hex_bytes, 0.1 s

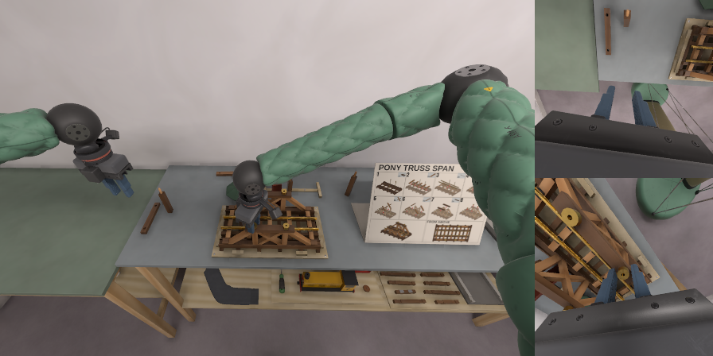R -41 569 383, 0 100 0, -44 0 -90, 26. L -408 436 405, 0 100 0, 98 0 -18, 32. Base. Head 1 43. Camera 1596, 0 69 73, 100 0 0

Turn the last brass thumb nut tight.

8008008007FE7F9575C41800800800800800800B5C800800800800800
